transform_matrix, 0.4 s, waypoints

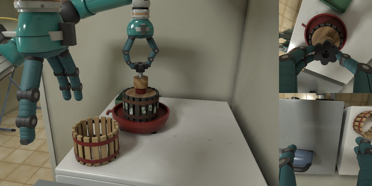R 435 -62 251, 0 0 -100, 0 100 0, 126, tips 0 -75 146, 12 74 147, -12 74 147. L 531 371 234, 0 0 -100, 94 33 0, 42, tips 0 29 145, 12 -29 146, -12 -30 146. Base. Camera 605 -363 394, -10 93 -34, 99 10 0
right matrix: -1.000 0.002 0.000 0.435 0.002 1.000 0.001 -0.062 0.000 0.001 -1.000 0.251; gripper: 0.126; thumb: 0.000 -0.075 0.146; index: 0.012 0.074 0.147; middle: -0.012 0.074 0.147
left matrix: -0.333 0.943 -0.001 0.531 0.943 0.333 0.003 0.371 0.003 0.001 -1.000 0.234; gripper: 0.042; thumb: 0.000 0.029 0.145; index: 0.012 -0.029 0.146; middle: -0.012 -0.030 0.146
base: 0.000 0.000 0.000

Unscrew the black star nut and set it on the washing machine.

left matrix: -0.345 0.939 -0.001 0.531 0.939 0.345 0.005 0.370 0.005 0.001 -1.000 0.246; gripper: 0.027; thumb: 0.000 -0.006 0.130; index: 0.012 -0.001 0.136; middle: -0.012 -0.001 0.136
